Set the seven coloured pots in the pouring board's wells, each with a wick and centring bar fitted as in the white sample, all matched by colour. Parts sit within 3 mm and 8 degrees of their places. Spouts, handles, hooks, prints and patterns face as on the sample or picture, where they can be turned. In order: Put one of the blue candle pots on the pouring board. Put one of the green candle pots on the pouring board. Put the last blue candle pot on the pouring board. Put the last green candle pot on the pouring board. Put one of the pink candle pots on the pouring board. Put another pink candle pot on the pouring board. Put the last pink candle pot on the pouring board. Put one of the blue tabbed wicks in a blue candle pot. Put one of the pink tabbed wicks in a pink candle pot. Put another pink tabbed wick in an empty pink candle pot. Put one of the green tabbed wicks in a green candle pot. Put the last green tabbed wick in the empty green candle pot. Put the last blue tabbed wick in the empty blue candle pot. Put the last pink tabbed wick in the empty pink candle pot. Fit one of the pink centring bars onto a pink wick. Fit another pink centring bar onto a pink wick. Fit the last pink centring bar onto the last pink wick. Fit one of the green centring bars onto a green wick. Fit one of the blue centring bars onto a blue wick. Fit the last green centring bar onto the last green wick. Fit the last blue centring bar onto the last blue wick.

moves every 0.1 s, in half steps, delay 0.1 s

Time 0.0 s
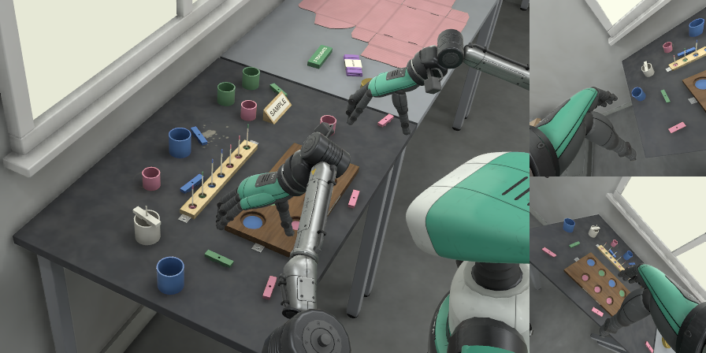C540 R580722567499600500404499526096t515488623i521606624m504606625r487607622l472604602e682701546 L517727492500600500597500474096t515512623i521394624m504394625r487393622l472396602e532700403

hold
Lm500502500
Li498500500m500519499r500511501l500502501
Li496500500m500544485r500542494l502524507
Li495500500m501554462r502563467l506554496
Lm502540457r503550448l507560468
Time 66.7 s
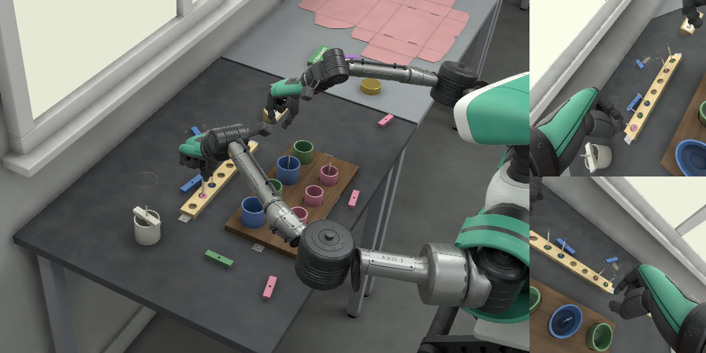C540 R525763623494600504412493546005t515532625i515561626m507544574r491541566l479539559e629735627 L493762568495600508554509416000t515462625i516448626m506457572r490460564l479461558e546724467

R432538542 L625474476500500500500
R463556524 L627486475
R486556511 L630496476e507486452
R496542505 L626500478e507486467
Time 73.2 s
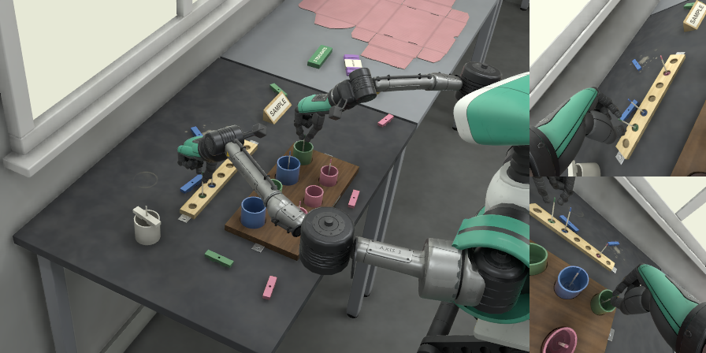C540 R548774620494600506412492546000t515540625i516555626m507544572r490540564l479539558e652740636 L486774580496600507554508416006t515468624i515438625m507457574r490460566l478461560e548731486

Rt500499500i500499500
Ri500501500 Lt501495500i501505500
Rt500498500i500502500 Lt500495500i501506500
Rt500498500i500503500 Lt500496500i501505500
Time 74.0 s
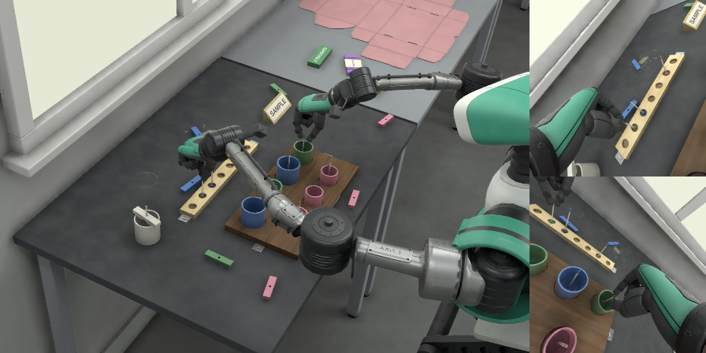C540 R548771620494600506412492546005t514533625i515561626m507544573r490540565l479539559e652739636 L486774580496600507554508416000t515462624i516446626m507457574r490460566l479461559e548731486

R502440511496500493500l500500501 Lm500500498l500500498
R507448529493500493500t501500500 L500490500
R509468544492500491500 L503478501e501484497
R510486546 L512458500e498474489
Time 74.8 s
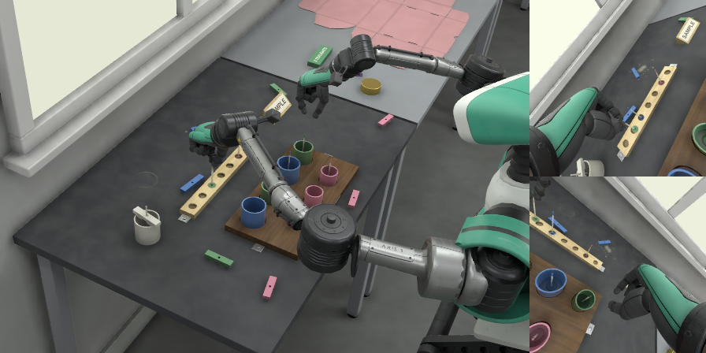C540 R550761630501600500411500546006t515532625i515562626m507544574r490540566l478539560e652735637 L498762580495600508554509416000t515462624i516446626m507457572r490460564l478461558e547723479

L625470495e497472454
R500498500 L619474497e500476467
L605484496e501482480
L573496498e501490487
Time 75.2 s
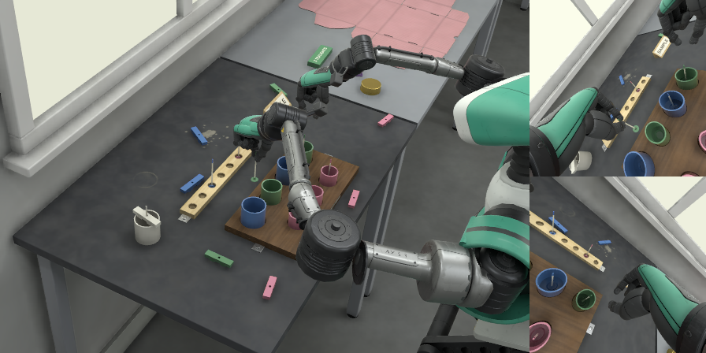C540 R550761630500600500411500546006t515532625i515562626m507544574r490540566l478539560e652735637 L522756580495600508554509416000t515462624i516446626m507457572r490460564l478461558e546718471

L542508499e501496497
L519512500
hold
hold
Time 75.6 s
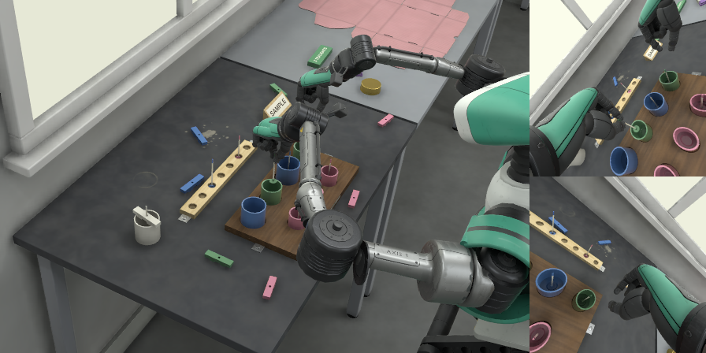C540 R550761630501600500411500546006t515532625i515562626m507544574r490540566l478539560e652735637 L527758580495600508554509416000t515462624i516446626m507457572r490460564l478461558e547718470

hold
hold
L500510500
L500524500501500502500
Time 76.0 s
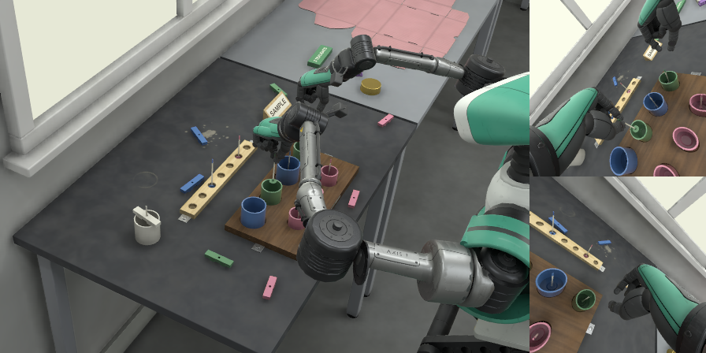C540 R550761630500600500411500546006t515532625i515562626m507544574r490540566l478539560e652735637 L527758580496600508554509416000t515462624i516446626m507457572r490460564l478461558e547718471

L500544500502500503500
L500554500505500504500
L500552500
L502540499
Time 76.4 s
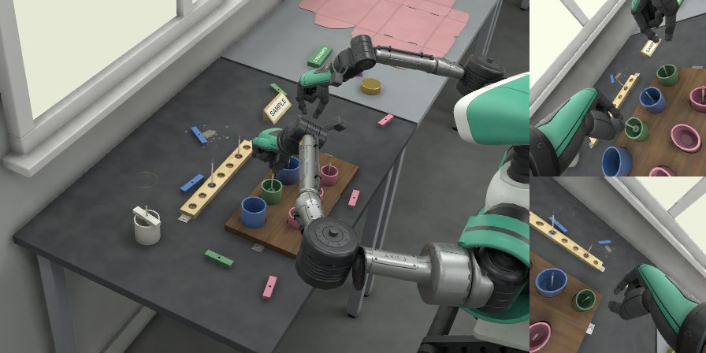C540 R550761630500600500411500546006t515532625i515562626m507544574r490540566l478539560e652735637 L527768580493599510554512416000t515462624i516446626m507457572r490460564l478461558e546723469

L502528499
L500518500
L500508500
L500502500
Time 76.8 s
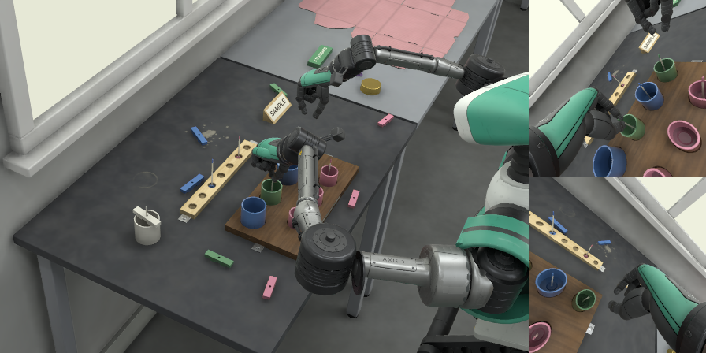C540 R550761630500600500411500547006t515532625i515562626m507544574r490540566l478539560e652735637 L527772580493599510554512416000t515462624i516446626m507457572r490460564l478461558e546725469

hold
hold
hold
Lt500499500i500501500
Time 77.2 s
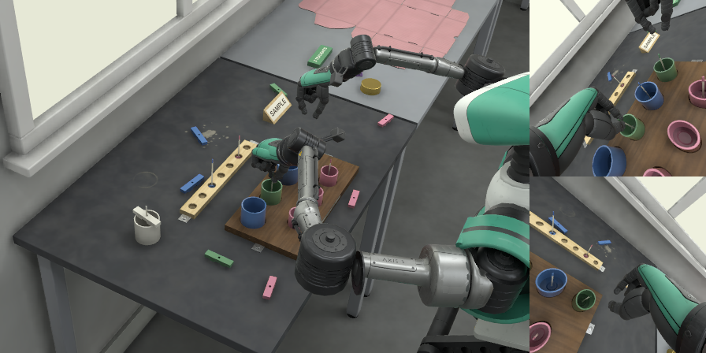C540 R550761630500600500411500547006t515532625i515562626m507544574r490540566l478539560e652735637 L527772580493599510554512416000t515462624i516446626m507457572r490460564l478461558e546725470

Lt500499500i500501500
Lt500501500i500499500
Lt500502500i500498500
Lt500503500i500497500
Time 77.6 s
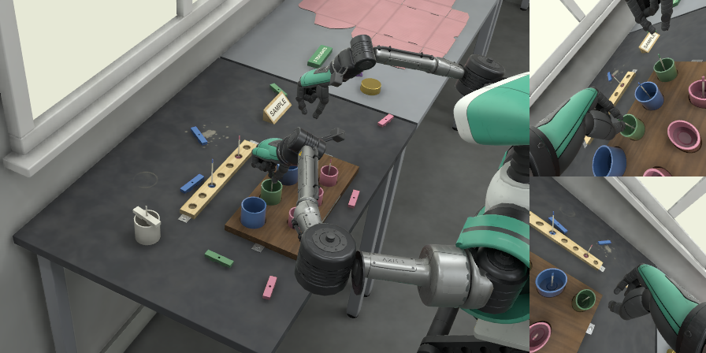C540 R550761630500600500411500547006t515532625i515562626m507544574r490540566l478539560e652735637 L527772580493599510554512416000t515463624i516445626m507457572r490460564l478461558e546725470

L500498500t500503500i499497500
L500486500t500505500i499493500m500500501r500500501l500500501e501484502
L500470500m500500502e501480502
L492448503500498500500r500500502l501500502
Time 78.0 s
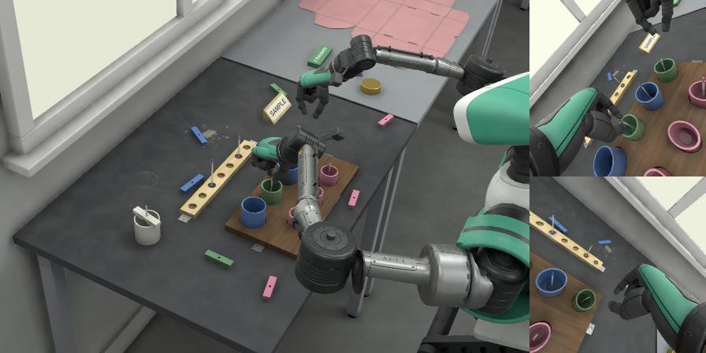C540 R550761630500600500411500547006t515532625i515562626m507544574r490540566l478539560e652735637 L527770580493599510554512416005t515468624i515439626m507457573r490460565l478461558e546723470

L476440506498496501500i500499500
L444448517497492499500
L418468527499488498500
L395488532499486498500e509498561
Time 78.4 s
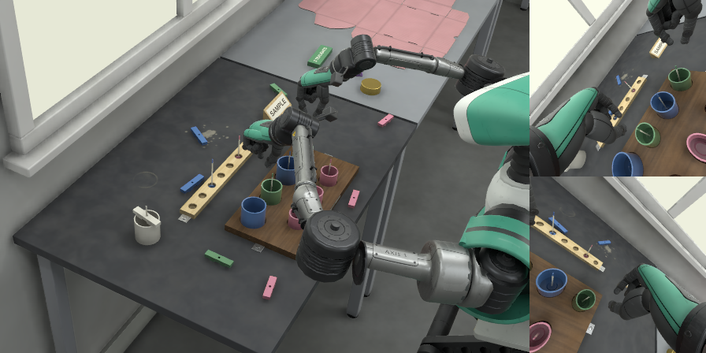C540 R550761630500600501411500547006t515532625i515562626m507544574r490540566l478539560e652735637 L517760583494599508558510419006t515468624i515438626m507457574r490460566l479461560e547720475

L386500533499484498500
L392512532499484498500
L410528527500488500500
L441544519499492503500
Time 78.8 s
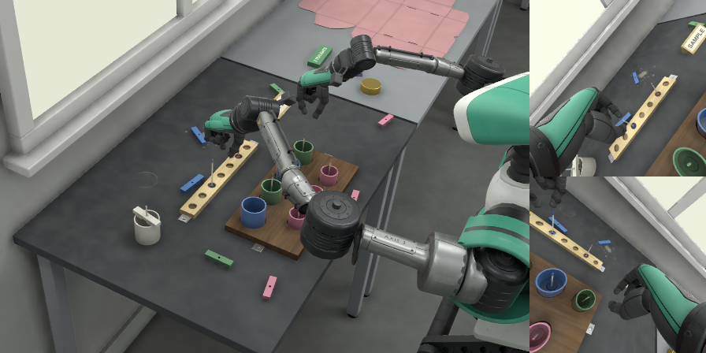C540 R550761630501600500411500547006t515532625i515562626m507544574r490540566l478539560e652735637 L496762589496600507566508425006t515468624i515438626m507457574r490460566l479461560e550723491

L469554508
L489548502
L496534500
L500518500
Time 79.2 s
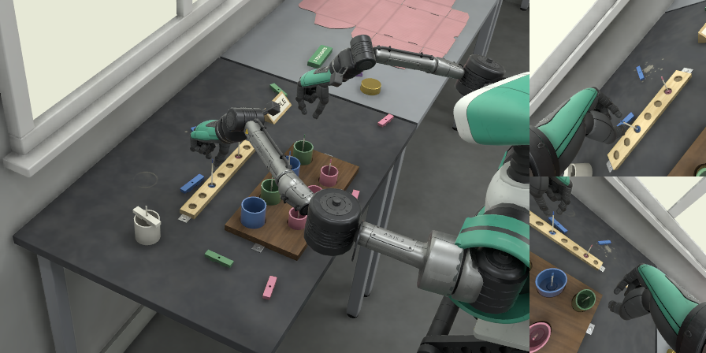C540 R550761630500600500411500546006t515532625i515562626m507544574r490540566l478539560e652735637 L492772590494600506567508426006t515468624i515438626m507457574r490460566l479461560e551727494

hold
hold
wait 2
L499500498501498497500t501495500i501507500
hold
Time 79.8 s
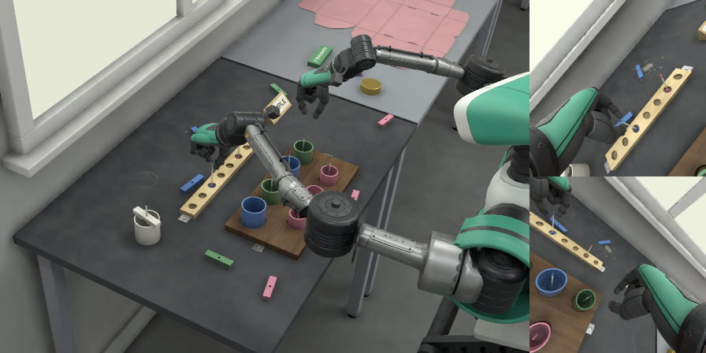C540 R550761630500600500411500547006t515532625i515562626m507544574r490540566l478539560e652735637 L492773590494600506567509426006t515468624i516439626m507457574r490460566l479461560e551728494

Lt500495500i501508499
L502500499t500495500i501506499
hold
Lt500499499i500501499
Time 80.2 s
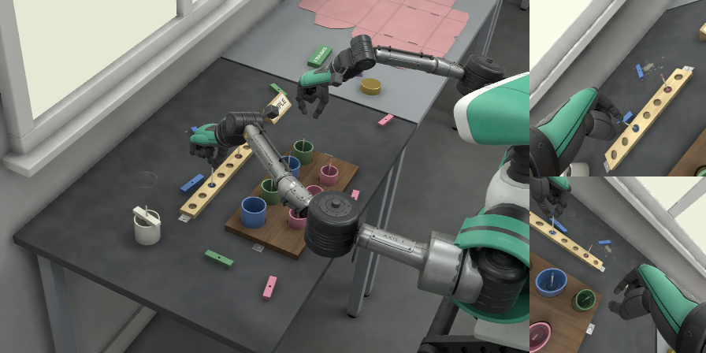C540 R550761630500600500411500547006t515532625i515562626m507544574r490540566l478539560e652735637 L492773590495600506568508427000t515462625i517447626m507457574r490460566l479461560e551728494

Lt500499499i500502499m500500499r500500499l500500499
hold
Lr500499498l500500498
R497498499 L500498500m500500499
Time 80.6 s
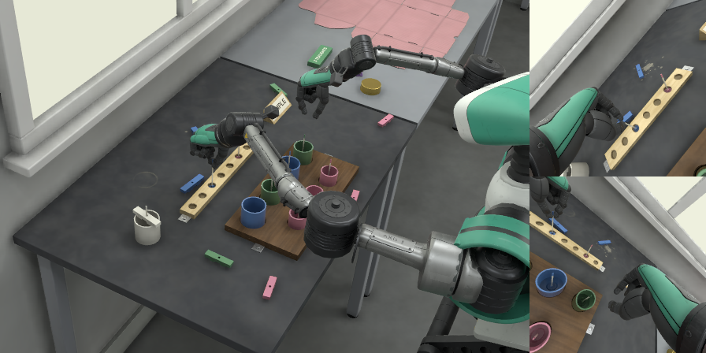C540 R550761630500600500411500547006t515532625i515562626m507544574r490540566l478539560e652735637 L492773590495600506568508427000t515463624i517447625m507457573r490460565l479461559e551728494

R485500495 L500490500
R467502493501500502500 L502478499
R434506486502500503500 L506458491e496474483
R403506479503500505500 L516444480
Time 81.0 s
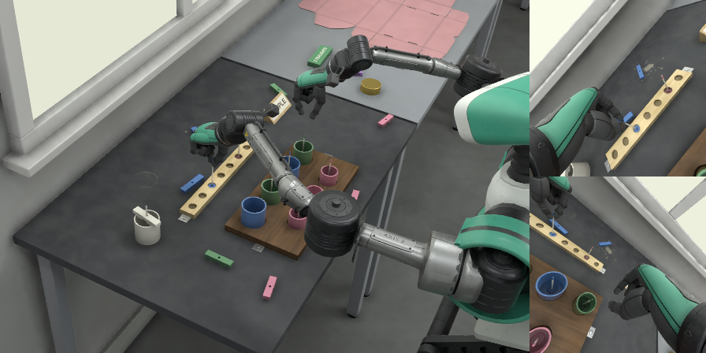C540 R546762629500600501411500546006t515532625i515562626m507544574r490540566l478539560e646736635 L492770590495600506568508427000t515463624i517447625m507457572r490459564l479461558e550726493

R380508473504500507500 L534440454
R373510473504500507500e395494444 L559448429
R377518472505500508500e403494439 L575454409
R391526475505500508500e417498437 L580460403
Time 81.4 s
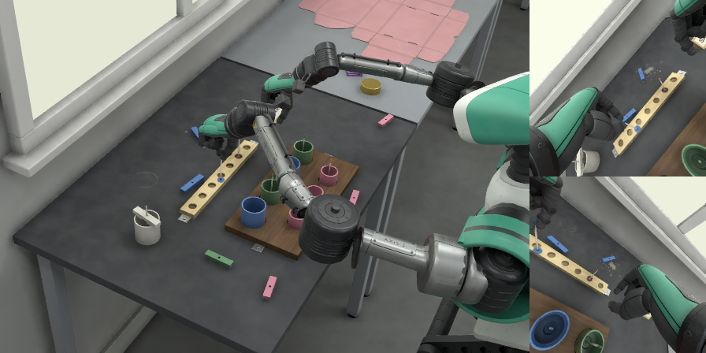C540 R522764624497600503411496546006t515532625i515562626m507544574r490540566l478539560e625735624 L500759579494600507568509427000t515463624i517447625m507457572r490459564l479461558e547719475

R425544484 L574468412
R459558491 L564476425e507486415
R484556498500502504500 L546492449e507494441
R496538500 L528506470e504500466
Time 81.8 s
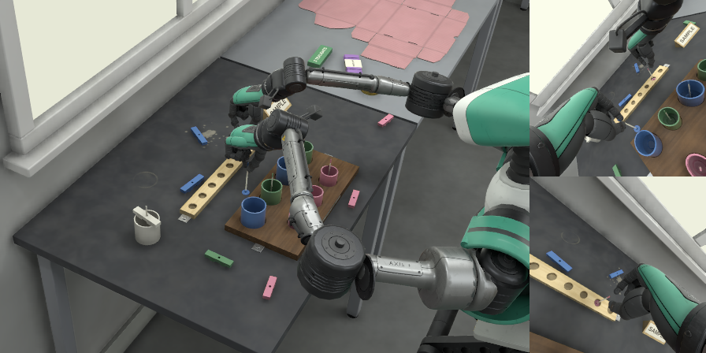C540 R508773620494600505411493546006t515532625i515562626m507544574r490540566l478539560e617738616 L514753563494600507568510427000t515463624i517447625m507457572r490459564l479461558e548717456

R501520502 L513510487e502502484
hold
hold
L500500500
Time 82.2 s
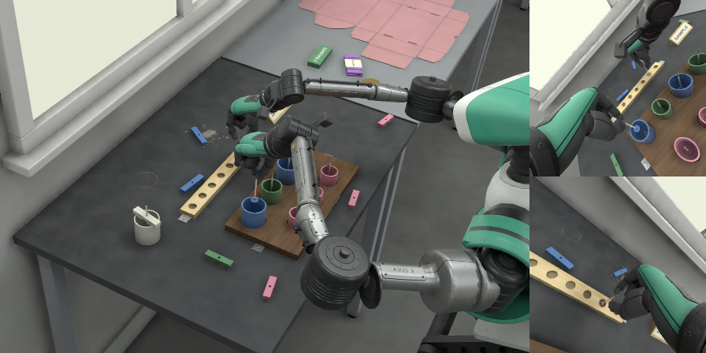C540 R508777621493600505412491546006t515532625i515562626m507544574r490540566l478539560e618739617 L517754560494600507568509427000t515463624i517447625m507457572r490459564l479461558e548717455

R500500500
hold
hold
hold
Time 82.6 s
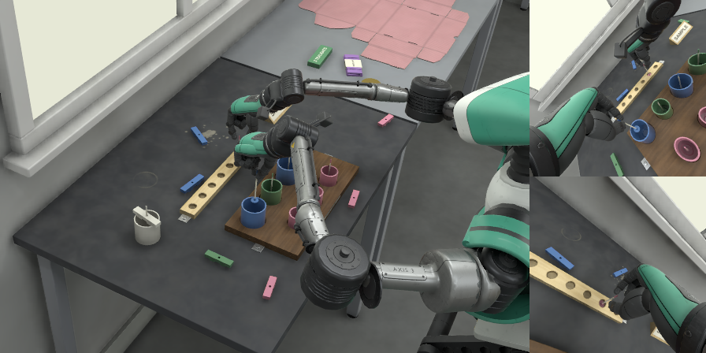C540 R508777621492600505412491546006t515532625i515562626m507544574r490540566l478539560e618739616 L517754560495600506568508427000t515463624i517447625m507457572r490459564l479461558e548717455

L498510501
L497526502502500499500
L496548500
L499560498501500497500
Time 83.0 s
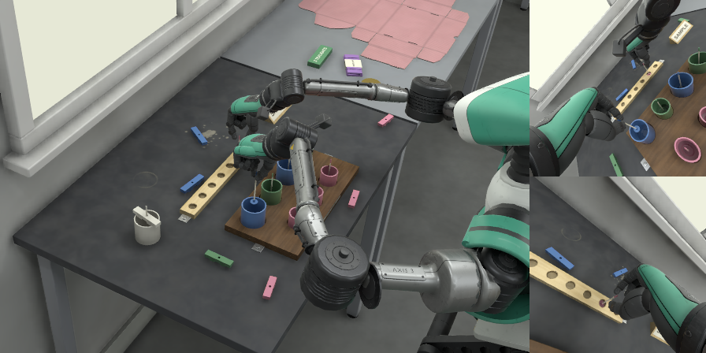C540 R508777621492600505412491546006t515532625i515562626m507544574r490540566l478539560e618739616 L516758560495600507568508427000t515463624i517447625m507457572r490459564l479461558e547719455

L500558500
L503546501
L503532501
L502520499
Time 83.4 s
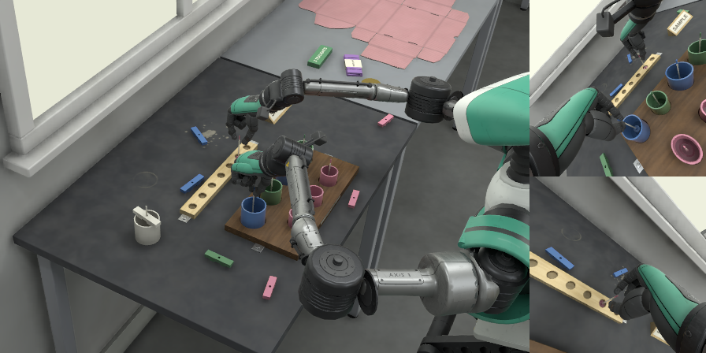C540 R508777621492600505412491546006t515532625i515562626m507544574r490540566l478539560e618739616 L516769560496600507568508427000t515463624i517447625m507457572r490459564l479461558e547724455

L500510500
hold
hold
hold
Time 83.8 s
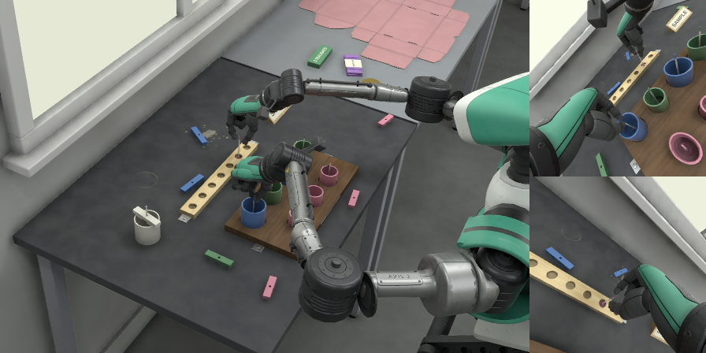C540 R508777621492600505412491546006t515532625i515562626m507544574r490540566l478539560e618739616 L516771560496600507568508427000t515463624i517447625m507457572r490459564l479461558e547724455

hold
Rt500506500i501494500 Lt500499500i500501500
Lt500499500i500501500
Rt500506500i501493500 Lt500501500i500499500
Rt500506500i501493500 Lt500502500i500498500
